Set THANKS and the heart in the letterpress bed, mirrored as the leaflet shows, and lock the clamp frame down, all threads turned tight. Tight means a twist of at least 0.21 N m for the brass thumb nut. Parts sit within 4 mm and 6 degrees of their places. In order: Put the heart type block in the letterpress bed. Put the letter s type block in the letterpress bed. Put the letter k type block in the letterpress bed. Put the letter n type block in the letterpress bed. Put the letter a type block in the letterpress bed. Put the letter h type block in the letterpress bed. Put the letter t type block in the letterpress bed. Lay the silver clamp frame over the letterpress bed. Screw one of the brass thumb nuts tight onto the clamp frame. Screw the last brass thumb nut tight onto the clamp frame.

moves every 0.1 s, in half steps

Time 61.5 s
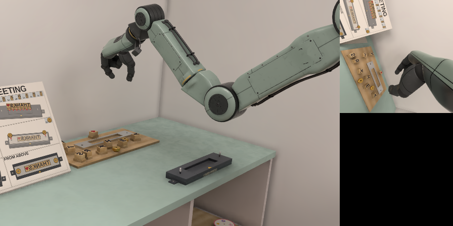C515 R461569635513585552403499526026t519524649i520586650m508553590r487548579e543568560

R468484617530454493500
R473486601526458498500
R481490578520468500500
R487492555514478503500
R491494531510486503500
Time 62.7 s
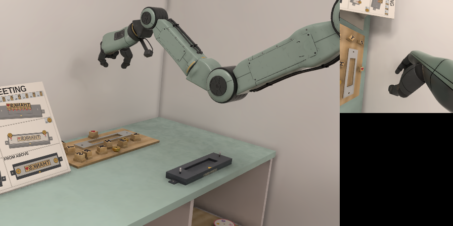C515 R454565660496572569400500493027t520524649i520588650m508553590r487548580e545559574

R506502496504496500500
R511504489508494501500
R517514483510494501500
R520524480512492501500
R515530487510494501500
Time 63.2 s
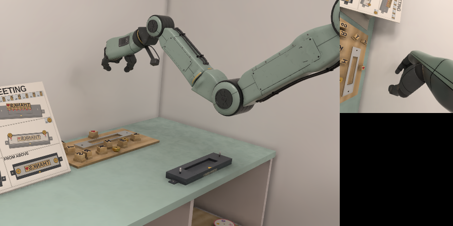C515 R458569656491566575401500487027t520524649i520588650m508553590r487548580e549567571

R508530495506498501500
R502522498
R500514498
R500506500
hold
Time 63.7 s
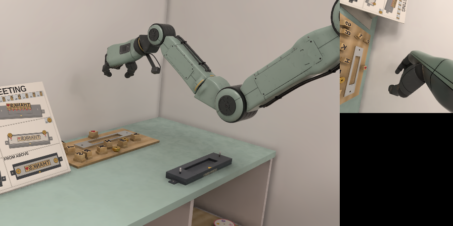C515 R459573656490564576401500487027t520524649i520588650m508553590r487548580e552570568

hold
R500500500
B501500500
B508500500
B521500500
B534500500
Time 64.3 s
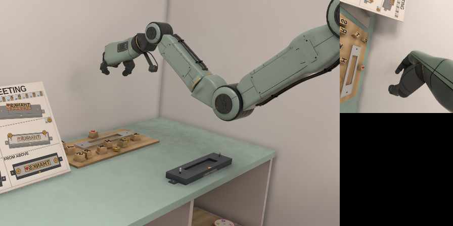C515 R455572659490564576401499487027t520524649i520588650m508553590r487548580e548571571

B543500500
B547500500
B545500500
B536500500
B524500499
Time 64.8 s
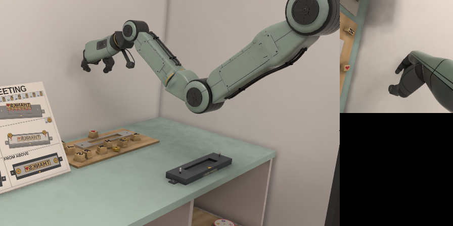C515 R436574674490565576401500487027t520524649i520588650m508553590r487548580e530570586

B511500499
hold
hold
hold
hold
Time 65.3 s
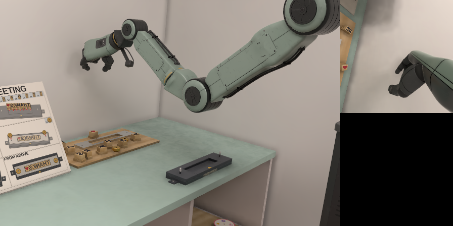C515 R436573675490564576401500487027t520524649i520588650m508553590r487548580e529570588

hold
hold
hold
hold
R500510500e500508500
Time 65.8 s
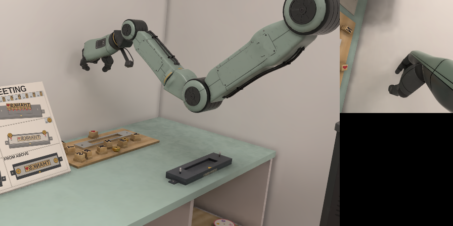C515 R436573675490564576401500487027t520524649i520588650m508553590r487548580e529570588

R500526500e500524500
R500540500e500538500
R500548500e502544498
R500546500e502542498
R500542500e500540500
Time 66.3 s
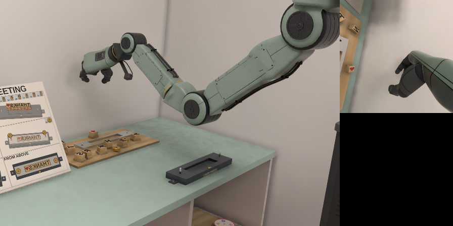C515 R436585675490564576401500487027t520524649i520588650m508553590r487548580e529580587

R500540500e500540500
R500538500e500540500
R500536500e498538500
R500534500e498538502
R500524500e496532502
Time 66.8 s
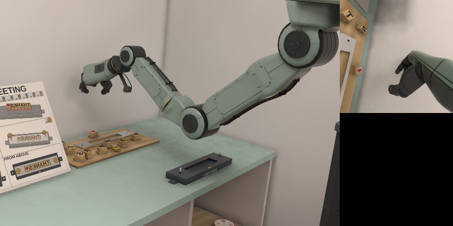C515 R436595675490564576401500487027t520524649i520588650m508553590r487548580e529591587

hold
hold
hold
hold
hold
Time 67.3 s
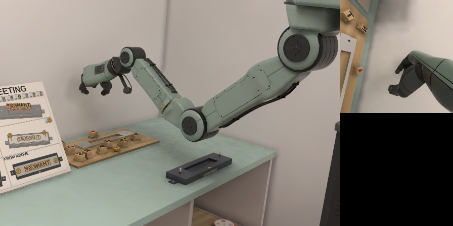C515 R436595675490564576401500487027t520524649i520588650m508553590r487548580e529593588

R500502500500496500500
R502506500500488500500
R504518502500474500500
R506530503500460500500
R508544503500450500500
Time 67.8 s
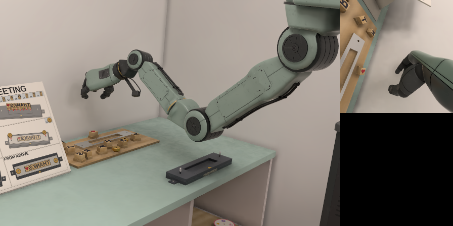C515 R436599675476564573405500469026t520525649i520588650m508553590r487548580e532594590

R508554505500446500500
R508556505498446500500
R506552505498450500500
R506550505498454500500
R504546504498462500500
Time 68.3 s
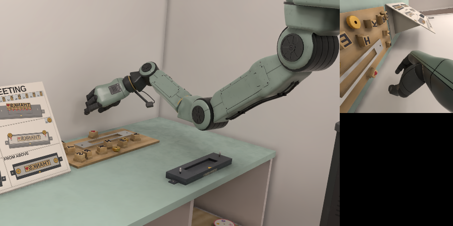C515 R436615675444564552432500426026t520525649i520588650m508553590r487548580e537588601

R502544504500470500500
R504544504500474500500
R504544500498482500500
R502542500498490500500
R500530500
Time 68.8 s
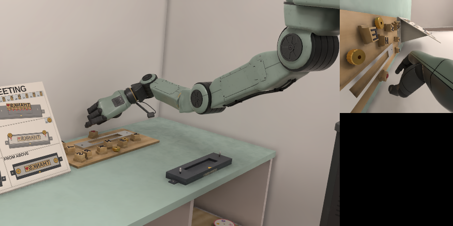C515 R436627675435564541447500415026t520525649i520588650m508553590r487548580e536577609

R500514500
hold
R500502500
hold
hold
R500500500
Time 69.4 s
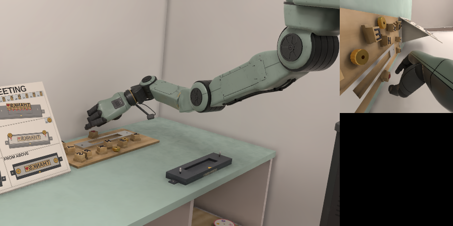C515 R436628675435564541446500416026t520525649i520588650m508553590r487548580e535576610

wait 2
R502504500t500503500i500498500
R502508498502498498500t500505500i500495500
R502514496
R502520496500498500500t500504500i500495500
R502524498t500504500i501495500
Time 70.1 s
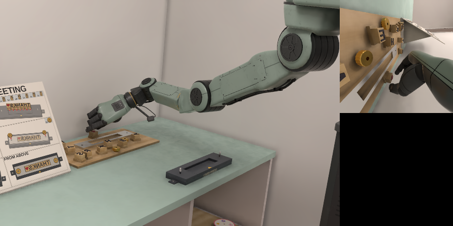C515 R437631675435565540448501415019t520529649i520583650m508553589r487548580e535576610

R502520500t500504500i501495500
R502512500t500504500i501495500
R500506502t500504500i500495500
Rt500504500i500495500
Rt500502499i500497499
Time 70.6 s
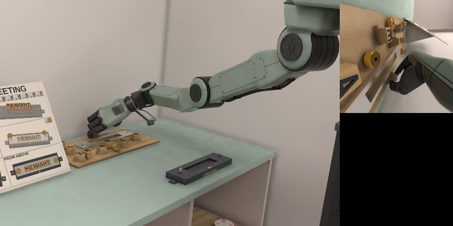C515 R437634675435564540448501415012t520534649i521577650m508553589r487548580e534573611

Rt500509497i501491497m500500497r500500497
R500498498t501516495i502484495m500500496r500500496
R500490498t502519495i503483495
R500478500m500500496r500500496
R500464500i503483495m500500496
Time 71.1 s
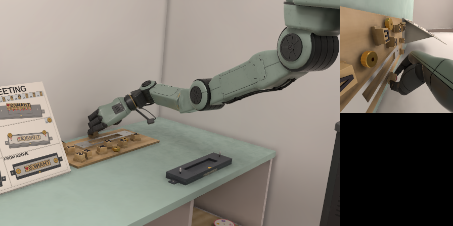C515 R437632675435565540448500415010t519535648i521576650m508553585r487548576e535575610

R500456500m500500496r500500497
R500460500m500500496r500501497
R500468500
Rm500500496r500501497
hold
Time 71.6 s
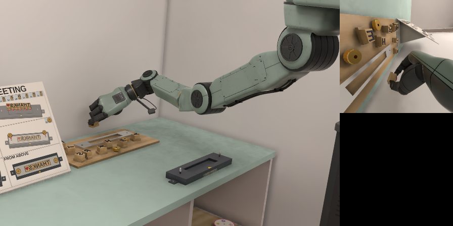C515 R437623675435565540448501415010t519536648i522576650m508553579r487549571e536578609

Rm500501497r500501497
hold
hold
R500496500m500500499r499502499
R500484500e500484500
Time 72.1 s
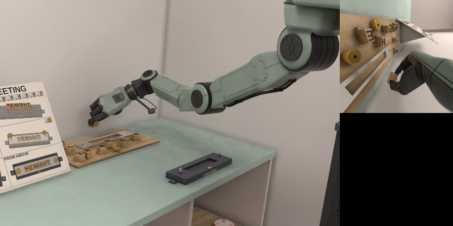C515 R437622675435565540448500415010t519536648i522576650m508554576r486551568e536577609

R500468500e500466500
R500454498e500456500
R500448498e500456500
R500448500e500456500
R500452500e500456500
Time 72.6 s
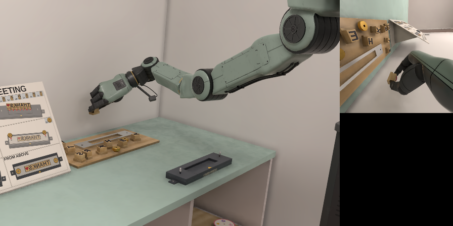C515 R437609675435564540448501415010t519536648i521576650m508554576r486552567e536567609

R500458500e500456500
R500460500e500456500
R500464500e500456502
R500478500e500466502
hold
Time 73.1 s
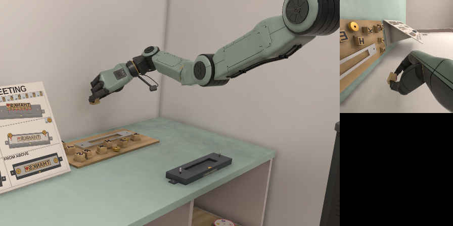C515 R437601675435564540448500415010t519536648i521576650m508554576r486552567e536555609

hold
hold
hold
hold
Rt503518495 B497500500
B487500500
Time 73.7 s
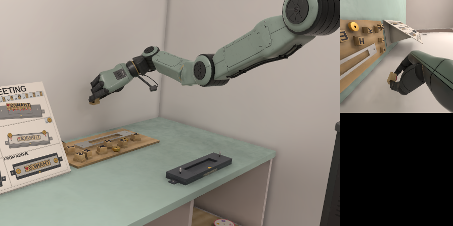C515 R437601675435565540448500415010t520536648i521576650m508554576r486552567e536555609

B472500500
B461500500
B458500500
B462500499
B473500499
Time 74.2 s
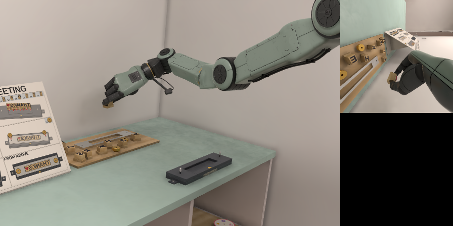C515 R453600662435564540448501415010t520536648i521576650m508554576r486552567e551555597

B488500500
hold
hold
hold
hold
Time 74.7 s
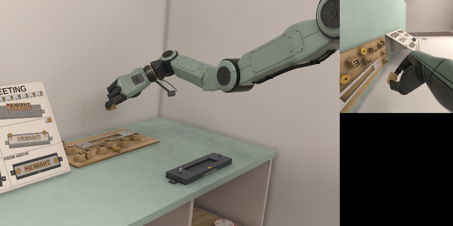C515 R454601661435565540448500415010t520536648i521576650m508554576r486552567e553555595

hold
hold
hold
R502500498500502500500
R507498493500504500500
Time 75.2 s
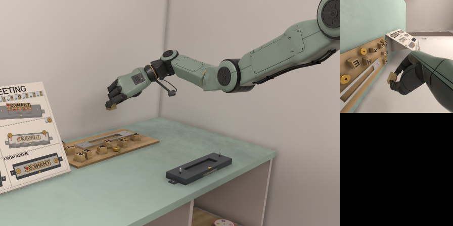C515 R454601660435565541447500415010t520536648i521576650m508554576r486552567e553556594

R515502487500510500500
R521506482500516500500
R524506478500518500500
R530506471500522500500
R533508467500524502500
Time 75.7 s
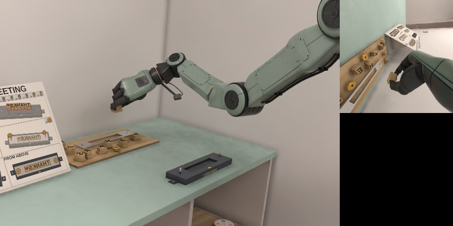C515 R461602656443565550435500424010t520536648i521576650m508554576r486552567e560573583

R535510467502526502500
R535510469502526500500
R541514462500530500500
R550516456500538500500
R554516451500540500500
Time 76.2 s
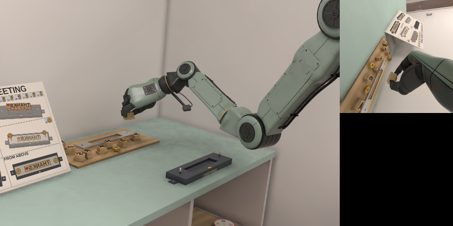C515 R473605646459565564416500446010t520536648i521576650m508554576r486552567e571590564

R556516447500542500500
R561522445500546500500
R563524444502550500500
R563522444502550500500
R563522444500548500500
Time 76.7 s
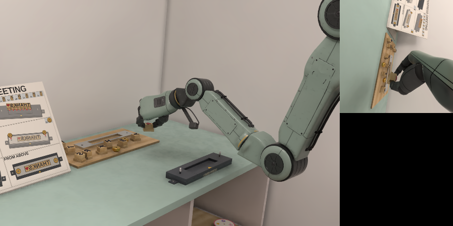C515 R491610631490565576401500487010t520536648i521576650m508554576r486552567e584601540

R562522447500548498500
R562524449502548498500
R562524449502548498500
R564524446500548498500
R564526448500550498500
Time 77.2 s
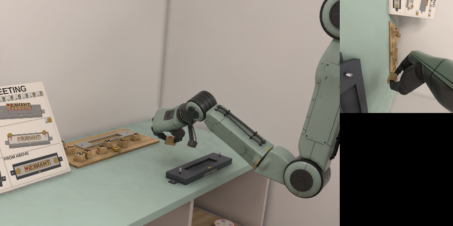C515 R510616616523565573405499531010t520536648i521576650m508554576r486552567e596604527

R564530450500550498500
R553530459500542498500
R536526471500530498500t504517495i502482494
R521522484500516496500
R507516493500508496500
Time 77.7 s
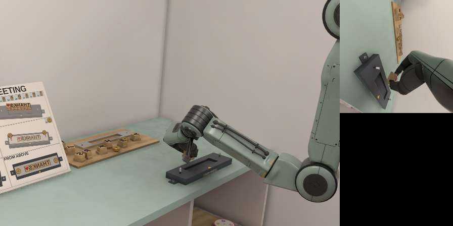C515 R524623606545564562420499560010t521535648i521576650m508554576r486552567e601604523

R502510498
hold
Rt501518495i503483494
hold
R500502500
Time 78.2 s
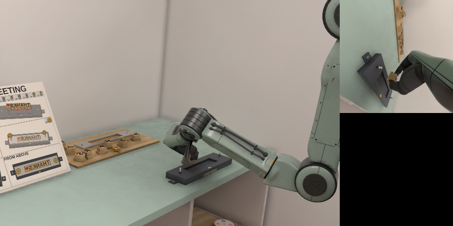C515 R524624606547564561421500561010t522535648i521576650m508554576r486552567e600604524

hold
hold
hold
R502500498
R504500496
R506500496t500518495
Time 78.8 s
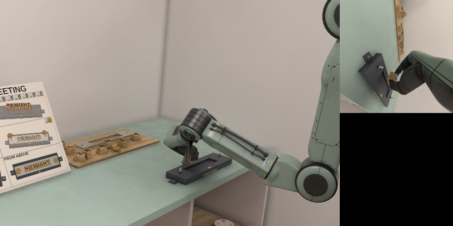C515 R524625606547564561421500561010t522535648i521576650m508554576r486552567e601604523

R508504495498500500500
R506512496
R502522498
R500530498
R500532498
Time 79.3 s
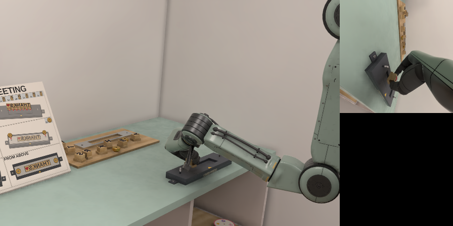C515 R525629605547565560421501561010t520535648i521576650m508554576r486552567e603604523

R500528500
R500522500
R500512498
R498504498
R498504496
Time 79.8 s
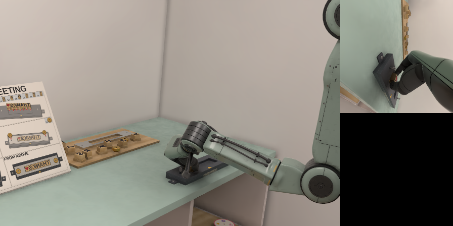C515 R525634605547564560421500561010t520535648i521576649m508554576r486552567e603604522

R497502494
R498502496
hold
hold
R500502500500498500500t501509498i501491498
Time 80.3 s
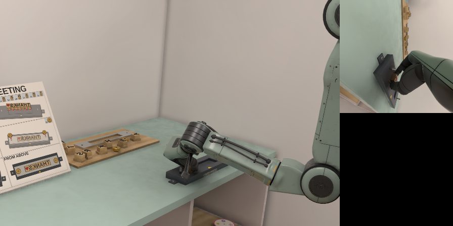C515 R525634604547564561421500561010t520535648i521576649m508554576r486552567e603604522

R500502502t500499500i500499500
Ri500501500
hold
R500502502498502500500t500500499i500501500
R500500500i500502500
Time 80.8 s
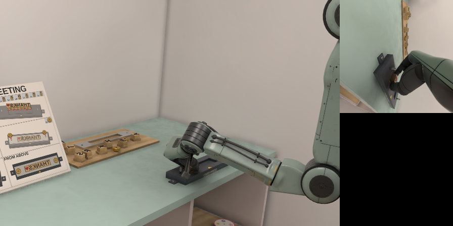C515 R525634604546564561420500560013t519533649i521576649m508554576r486552567e603604522

R500496500t500496500i499506500m500500501r500500501
R500488502t501491500i499512500m500500502r500498505
R500474502t500492500i499510500m500498509r500499506
R500464500t500495500i500505500m500499510r500499506
R490462501498498502500m500499509r501499506
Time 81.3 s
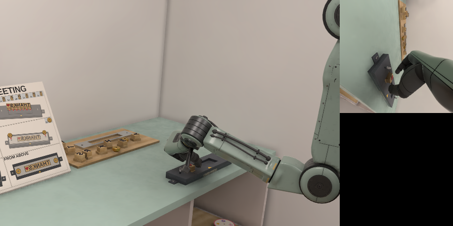C515 R525629604547565560421500561026t520525648i520588650m508552583r486551573e602604523

R478468504494498504500m500500506r501498505
R455480508487498509500m500500503r501498504
R429490510477496516500r500499503
R401494515470492523500
R379494518464490527500m500500501
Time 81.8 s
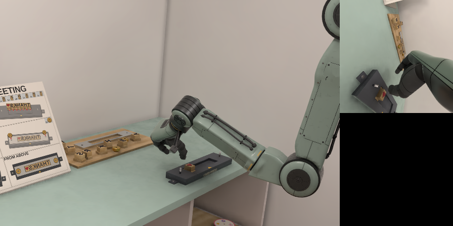C515 R508624606536579550418500558027t520524648i520588650m508552589r487548580e589603529

R367496521458490528500
R363496522454488530500
R363494522454488530500
R367494521456490528500
R381496520462492525500
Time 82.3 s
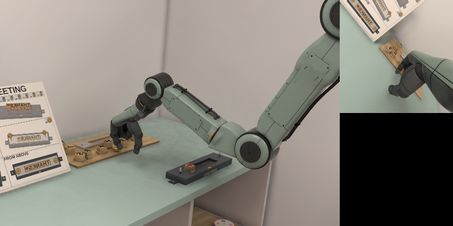C515 R470624610511598515413502549027t520524648i520588650m508552590r487549580e562593548

R397498517466492523500
R407500516468492521500
R419500515471494519500
R427500512475496516500
R435502510479496514500
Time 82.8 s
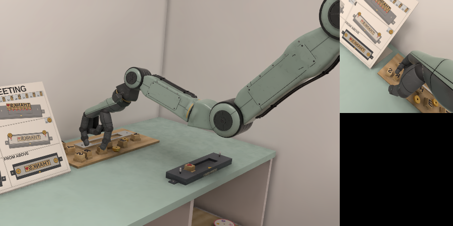C515 R445624613495599487410501543027t520524648i520588650m508552590r487549580e547578563

R447504509483496512500
R460508507487498509500
R478512504492500505500
R492516501
R498514500500500502500
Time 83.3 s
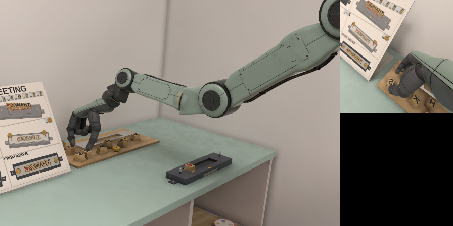C515 R435626614490597476409501541027t520524648i520588650m508552590r487549580e540568569

R500508500
hold
hold
hold
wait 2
R500506498t500501500
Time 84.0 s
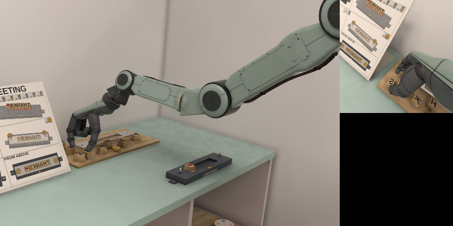C515 R435627614489596476409500541027t520524648i520588650m508552590r487549580e540568569

R500510498t500504500i500497500
R500518496
R499524494t500504500i500497500
R499526494t500503500i500497500
R498522496t500503500i500497500
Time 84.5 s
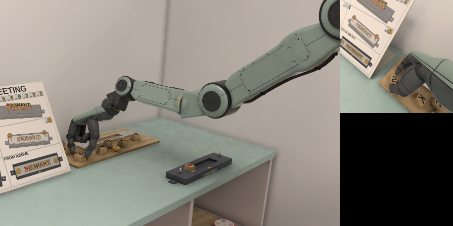C515 R435632613489596476409500541020t520529648i520585650m508552590r487549580e540568569

R498514496t500503500i500497500
Rt500503500i500497500
Rt500503500i500497500
Rt499503500i500497500
Rt499503500i500497500
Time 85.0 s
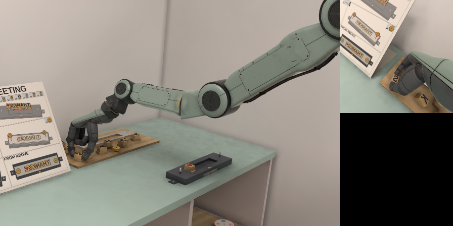C515 R435634613489597476409500541014t520533648i520580650m508552590r487549580e539568569

R500498500t500503500i500497500
R500488500t500503500i500497500
R500474500t500499500i500501500
R502462500500502500500t501505499i501494499m500500499r500500499
R508456497500506500500t501513497i502487497m500500496r500500496
